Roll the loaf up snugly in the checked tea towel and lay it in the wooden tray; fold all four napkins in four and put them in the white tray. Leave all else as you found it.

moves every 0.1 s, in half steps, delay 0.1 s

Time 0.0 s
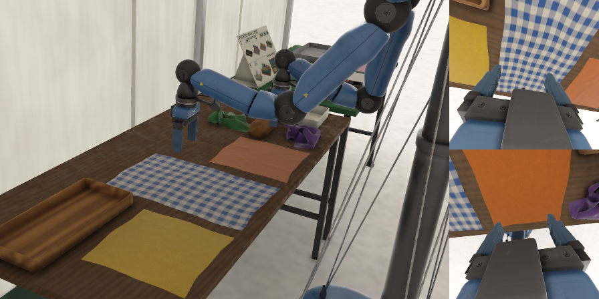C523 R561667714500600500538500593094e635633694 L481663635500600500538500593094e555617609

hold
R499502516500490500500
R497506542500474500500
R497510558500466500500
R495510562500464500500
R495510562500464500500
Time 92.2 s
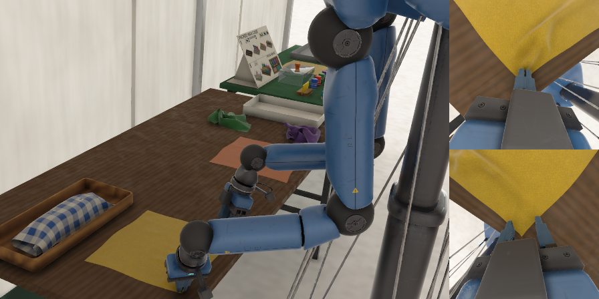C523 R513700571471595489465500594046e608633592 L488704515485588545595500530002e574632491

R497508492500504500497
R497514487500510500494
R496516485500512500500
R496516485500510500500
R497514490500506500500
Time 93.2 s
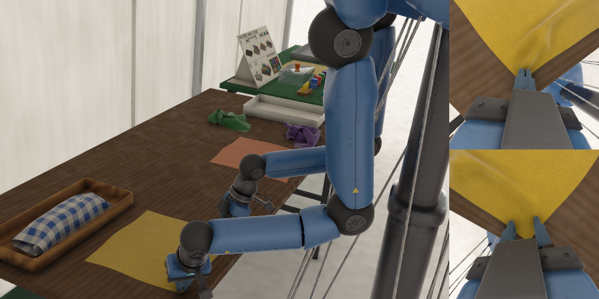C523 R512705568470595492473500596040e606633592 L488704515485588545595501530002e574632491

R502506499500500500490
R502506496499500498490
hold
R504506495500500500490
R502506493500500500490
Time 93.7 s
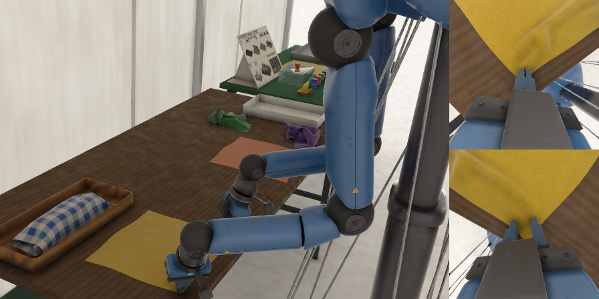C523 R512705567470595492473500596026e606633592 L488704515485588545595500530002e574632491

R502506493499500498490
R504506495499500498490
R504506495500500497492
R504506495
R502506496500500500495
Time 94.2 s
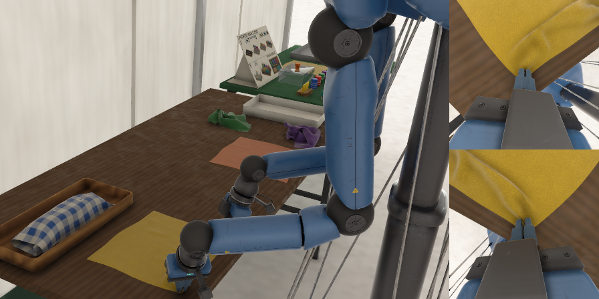C523 R513705566470595492473500596007e605633592 L488704515485588545595500530002e574632491

R502506496
R505506496
R503506498
hold
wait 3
R500486500 L500486500
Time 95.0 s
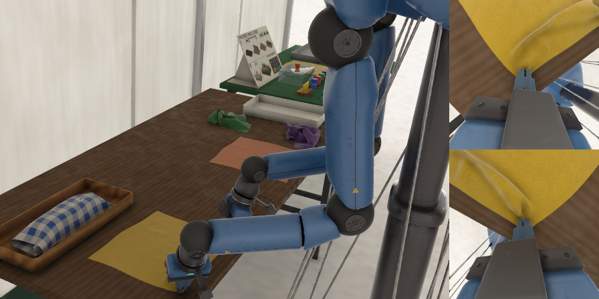C523 R513705565470595492473500596002e606633593 L488704515485588545595500530002e574632490

R498464501 L497464502
R495450504 L492452503
R494446505 L492448503
R489442506500496500500 L491444505500498500500
R485440507500494500500 L486442505500496500500
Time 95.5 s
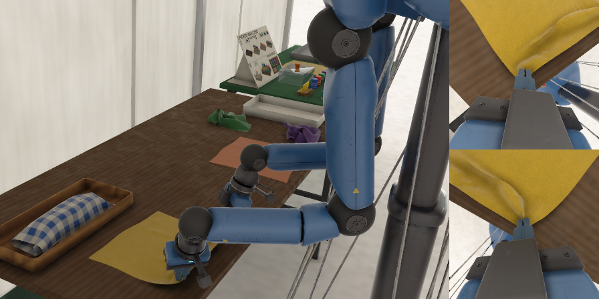C523 R512693566470595491473500596002e606633592 L487693516486588544595500531002e575632490

R480440510502494499500 L482440509500494500500
R477438516502494499500 L478438514500494500500
R472434519500494500500 L478436517502494499500
R470434520500494500500 L479434516502494499500
R470434523500494500500 L481434518500494500500
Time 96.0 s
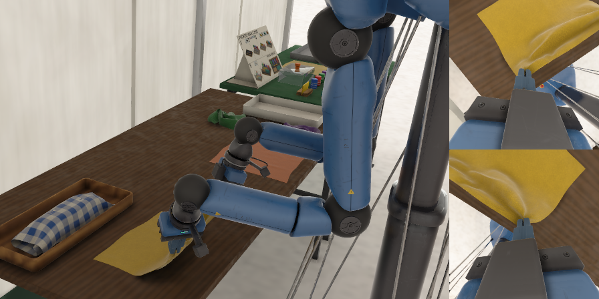C523 R505675570471595490467500594002e599634590 L481676519483588544593500536002e570632489

R470436526500494500500 L483436518500494500500
R471438525502494499500 L489436516500496500500
R471440525503494500500 L495438516500494500500
R470438530502490506500 L500440520501488502500
R473438536504484512500 L507438522502482503500
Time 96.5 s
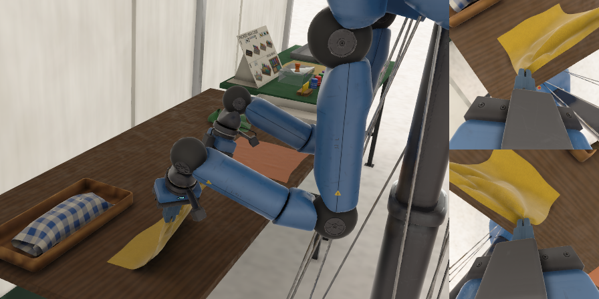C523 R497658577471595488461499592002e587633589 L478658524480588542591500542002e564633488

R473436544507480515500 L513436530502480503500
R475436550508480517500 L517436538502480503500
R476440554508480517500 L519440544504480502500
R478446557507480515500 L521446550503480500500
R484456558507480515500 L520456552501480502500
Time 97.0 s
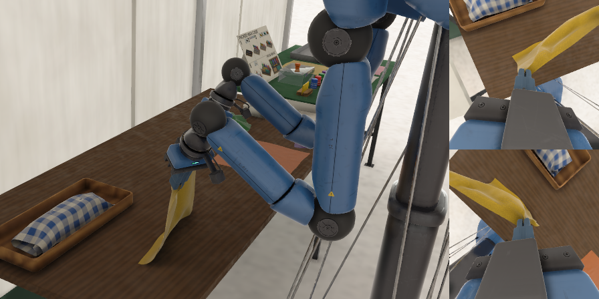C523 R490641590459590487445487583002e579632592 L483641534470587540581501559002e562633487

R488466557508480517500 L522468554502480503500
R496478554511478514500 L528478556505478504500
R502486554513478510500 L534484557507476502500
R503488556515478509500 L543490558508476501500
R504490558517478509500 L551492562508476501500
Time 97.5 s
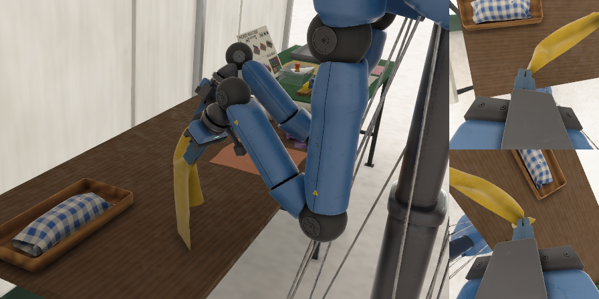C523 R488634605451586485432473568002e577632596 L490633550460584535566500575002e559634485

R508492559517478509500 L559494566507476502500
R511494560515478509500 L564494569507476502500
R515496562515478509500 L569496573508476501500
R517498558516480508500 L568498569508478501500
R511498537511488504500 L543498543506486501500
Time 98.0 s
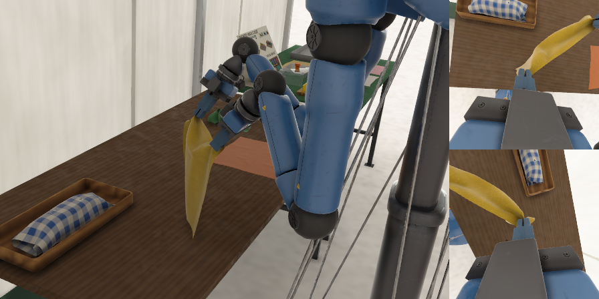C523 R491632622446583487423458547002e578632600 L507632569450581531547496588002e554634491

R504498512504496502500 L515500513
hold
hold
hold
hold
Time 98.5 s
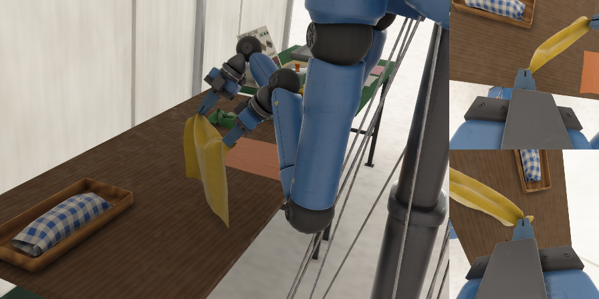C523 R492631625446583488422455543002e578632600 L511632572448580530543494590002e554634493

hold
R502500503
hold
hold
hold
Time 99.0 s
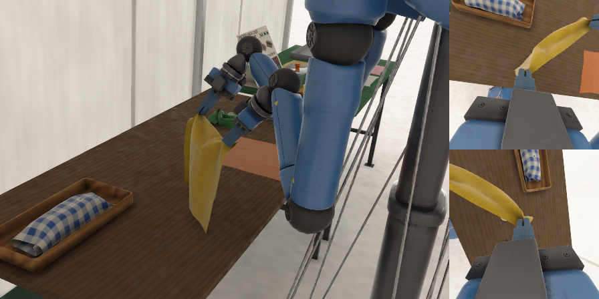C523 R492632625446583488422455543002e578632600 L511632572449580530544494590002e554634493

hold
hold
hold
hold
B500496500
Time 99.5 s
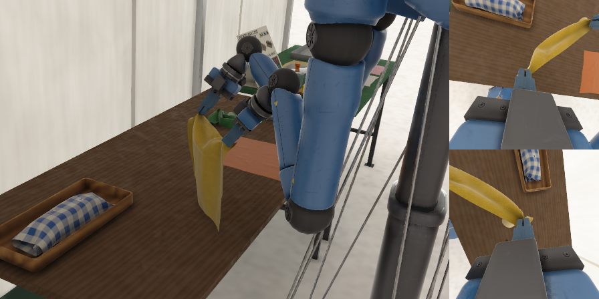C523 R492632625446583488422455543002e578632600 L511632572449580530544494590002e554634493

B500488500
B500477500
B500467499
B500459499
B500454499
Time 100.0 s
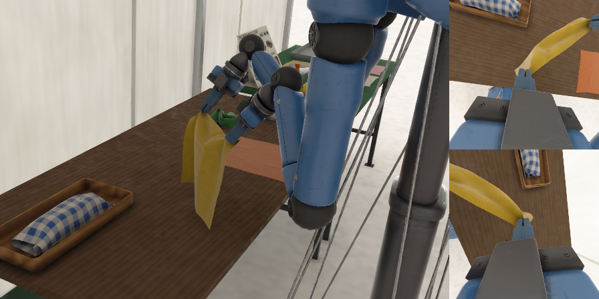C523 R496631635446583488422455543002e584632613 L515632582449580531544494590002e559634506

B500451499
B500449499
B500450499
B500454499
B500459500
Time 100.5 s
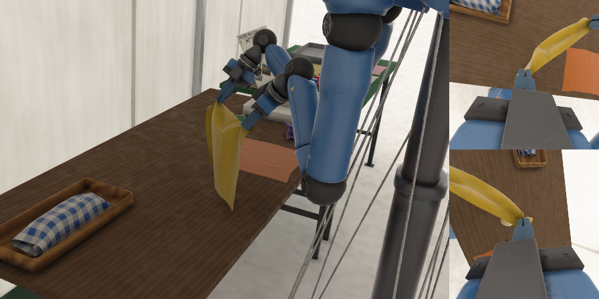C523 R508632662446583488422455544002e595632638 L526632609449580531544494590002e569634531

B500465500
B500473499
B500483499
B500493500
hold
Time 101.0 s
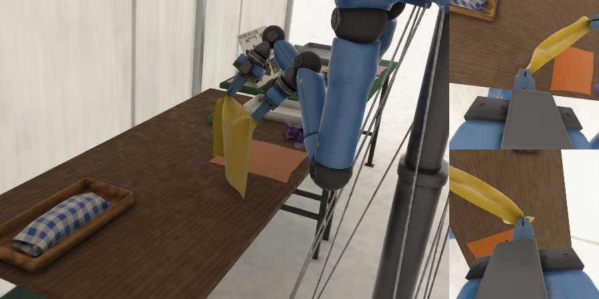C523 R514632677446583488422455544002e600632650 L533632624449580530544495590002e574634543

hold
hold
hold
hold
hold
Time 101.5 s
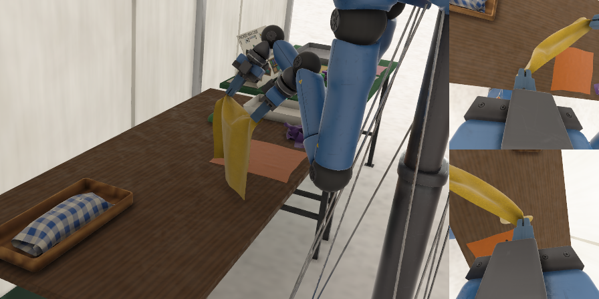C523 R513632675446583488422455544002e600632650 L532632622449580531544494589002e574634543

hold
hold
hold
hold
hold
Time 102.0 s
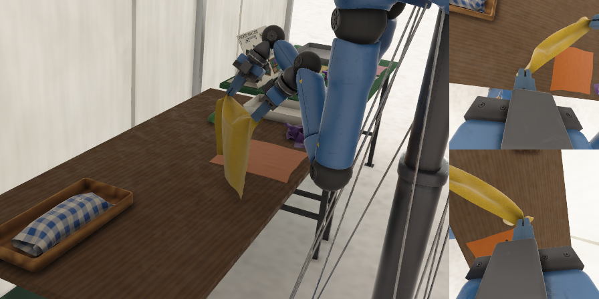C523 R514632676446583488422455544002e600632650 L532632623449580531544494589002e574634543

hold
hold
hold
hold
hold
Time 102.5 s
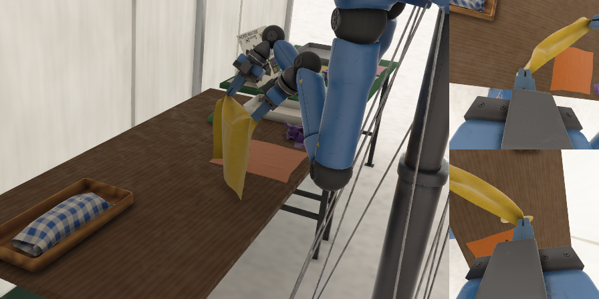C523 R514632676446583488422455544002e600632650 L532632623449580531544494589002e574634543

hold
hold
hold
hold
hold
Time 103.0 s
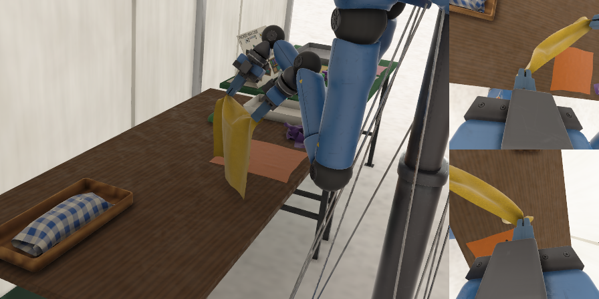C523 R514632676446583488422455544002e600632650 L532632623449580531544494589002e574634543

hold
hold
hold
hold
hold
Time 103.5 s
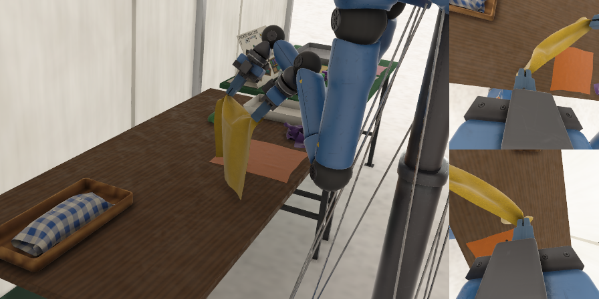C523 R514632676446583488422455544002e600632650 L532632623449580531544494589002e574634543

hold
hold
hold
hold
hold
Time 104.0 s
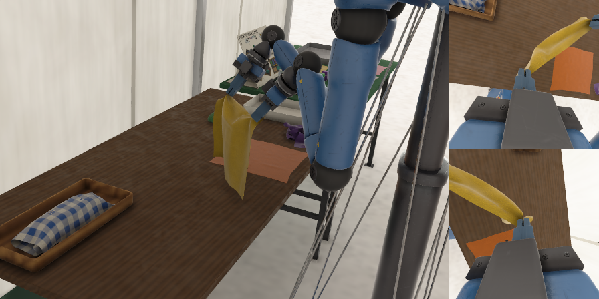C523 R514632676446583488422455544002e600632650 L532632623449580531544494589002e574634543

hold
hold
hold
hold
hold
hold
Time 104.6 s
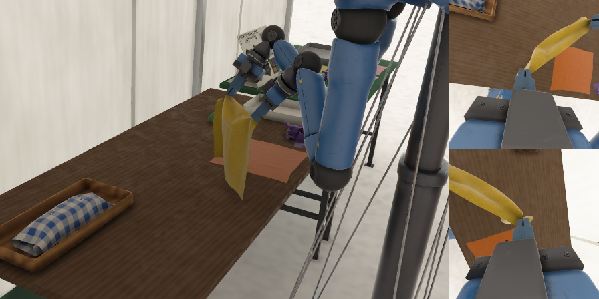C523 R514632676446583488422455544002e600632650 L532632623449580531544494589002e574634543

hold
R492516496 L492516496
R482534493 L482534493
R473540491 L474540490
R469538489 L467540487
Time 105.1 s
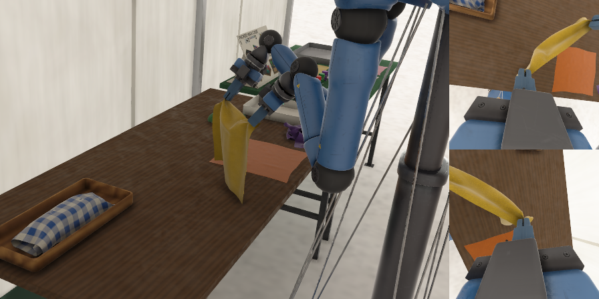C523 R510638674446583488422455544002e600632649 L529638622449580531544494590002e575634539

R462538487 L461538485
R452538484 L454538483
R447536483 L448538482
R445536482 L444538480
R447538480 L446540479
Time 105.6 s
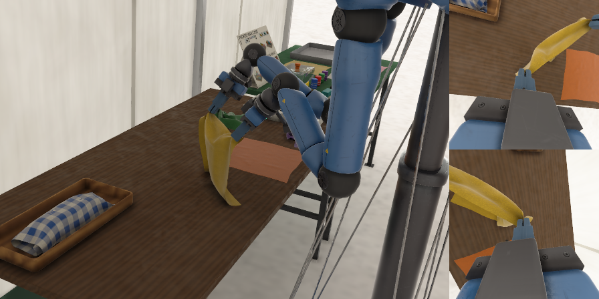C523 R497648670446583488422456544002e596631648 L515648617449580531544494589002e578634534

R448540482 L448542479
R449544484 L450544481
R449544484 L448544482
R451544482 L448546482
R449546484 L448548482
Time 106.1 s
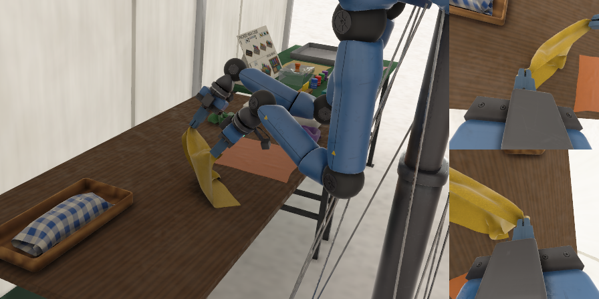C523 R482661665446583488422455544002e589629648 L501661612449580531544494589002e580633534

R451548482 L450550481
R451548482 L450550481
R451550482 L451550482
R456548486 L455548484
R474530492 L471530489
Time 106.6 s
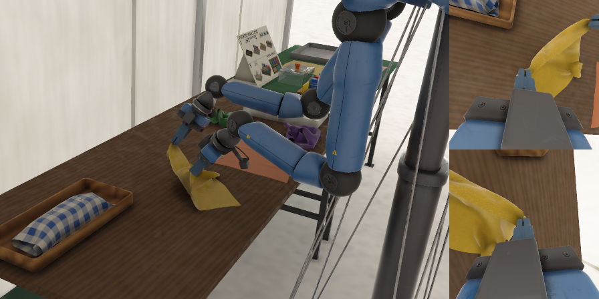C523 R469675660446583488422455544002e578625649 L487675607449580531544494589002e578634537

R492508499
hold
R503496500
L502500499
hold
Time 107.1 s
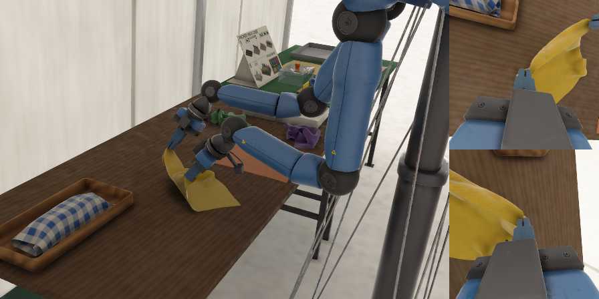C523 R468676660446583488422455544002e577624649 L486676607449580531544494589002e578634538

hold
hold
R485500491500494497500 L494498495498494497500
R470500480499490493500 L489498489496490495500
R463500478498488491500 L486500488495488494500
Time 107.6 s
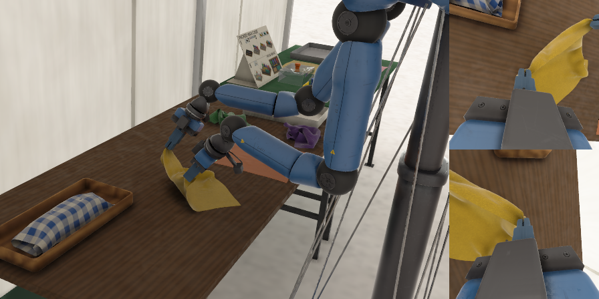C523 R464676658448584486419457541002e573622649 L485676606449581528541495591002e576634539

R463500478499488493500 L486502488494488492500
R464500477499488493500 L484502489492488493500
R464500477499488493500 L486500488494488495500
R466500479499488493500 L487498487495488494500
R466498479500488490500 L487500487495488494500
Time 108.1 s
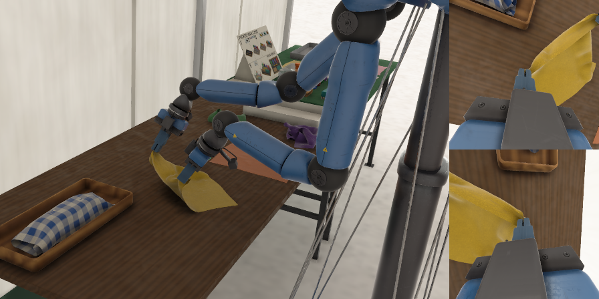C523 R454677651457588480412464531002e557611650 L481676602452586517530497595002e571634543

R466498479499488493500 L486502488494488495500
R467498480499488493500 L487500490494488495500
R481500489 L492500493496492495500
R495498496
L502498499
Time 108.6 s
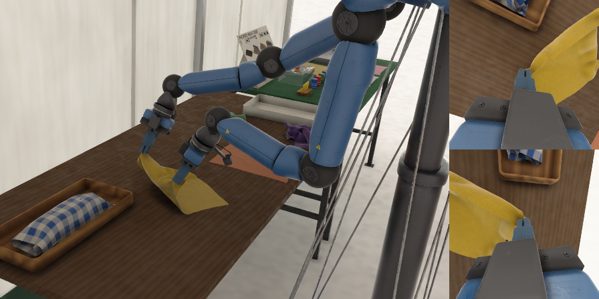C523 R447677647463590476408469525002e544596650 L478677600454588510522500598002e568633546

hold
hold
hold
hold
R498500501 L500502500
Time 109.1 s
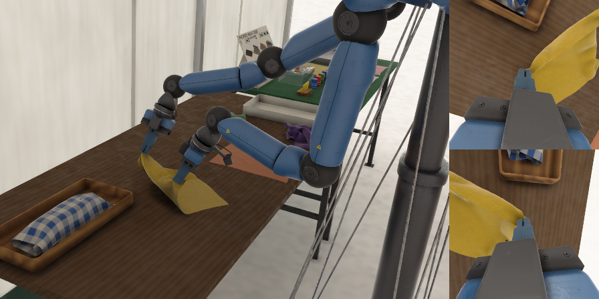C523 R448676647463590476408469525002e544596650 L478676600454588510522500598002e568633546

hold
L500500500
hold
hold
hold
R509488505498510497500 L510486503
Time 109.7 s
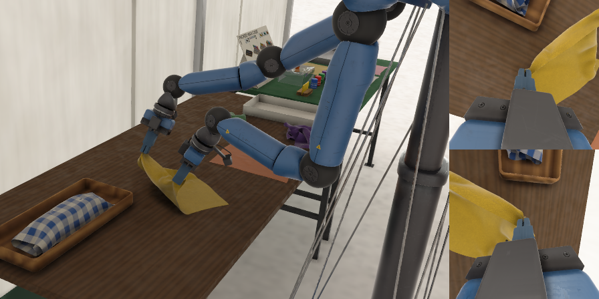C523 R448676647463590476408469525002e543595650 L478677600454588510522500598002e568633546

R519474511495522494500 L519474508500498500500
R528468514492530493500 L526468510
R532464515492532493500 L530464512502498499500
R535464516491534492500 L531462514
R538464516490534490500 L531464514500498497500
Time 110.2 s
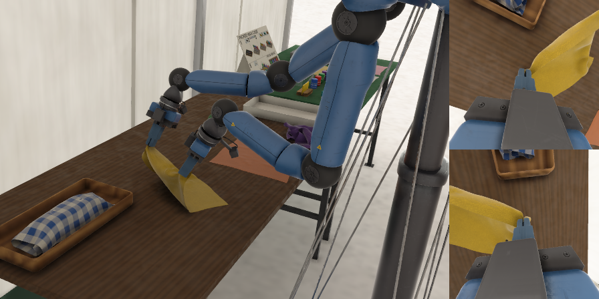C523 R454669651463591480415476548002e555609650 L484669603454588510520499598002e569634545

R539466518493534491500 L533464513
R540466519493536491500 L534464514500498500500
R543464520491536492500 L534464514502496499500
R546464520491534492500 L537464515
R548464519490534490500 L537464515
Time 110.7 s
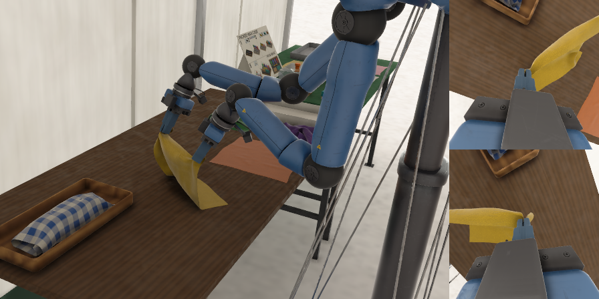C523 R465659656464592485435487575002e565617650 L493659607455589510518498598002e570634545

R549466520490534490500 L538466516499498498500
R550466522493534491500 L538466516500496497500
R550466522493534491500 L538464516
R552466521494528495500 L541464517503500500500
R551464524498518504500 L542464518505506506500
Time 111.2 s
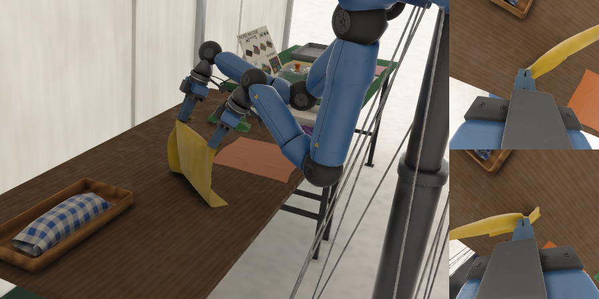C523 R479649662467594488462498592002e572621651 L504649611456589510516497599002e570633547

R555464526503512510500 L542464518507508509500
R558464526504510512500 L543464520510508510500
R561464526504508512500 L546464520510508510500
R565464528504508515500 L547464522509510511500
R566466530503508513500 L548464523509510511500
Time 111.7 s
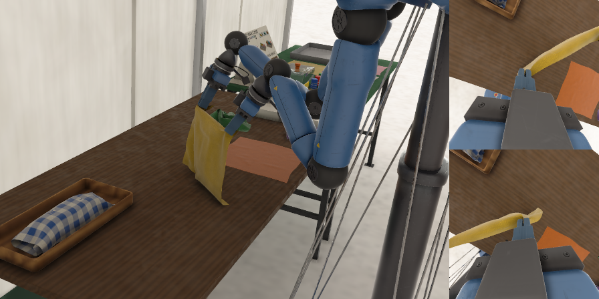C523 R495639669457590494473493596002e587628650 L516639617449584520524492597002e573634544

R567466531504508512500 L550466522509508508500
R553474522505506509500 L539474518508506507500
R525488509 L519488508502504503500
R504498502500502500500
hold
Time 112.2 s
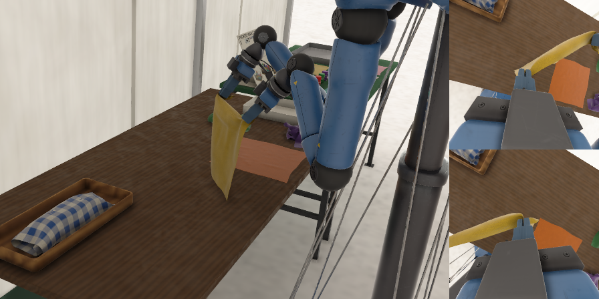C523 R508632675449586499479488597002e596631649 L526633621445579527531488594002e574634543

hold
hold
R500498500
L503496500
hold
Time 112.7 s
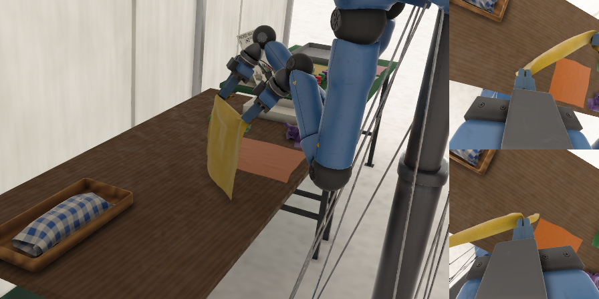C523 R508632675449586499479489597002e595631649 L525633621445579527531488594002e574634543

hold
hold
hold
hold
hold
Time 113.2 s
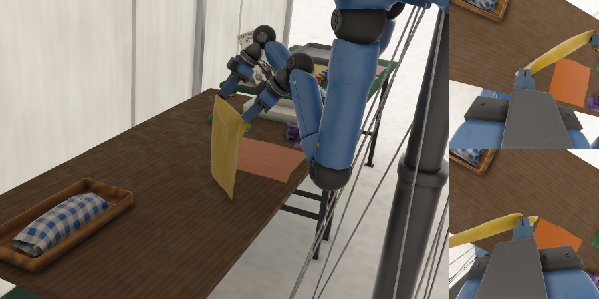C523 R508633675449586499479489597002e595631649 L525632621445579528531488594002e574634543

hold
hold
hold
hold
L500500500
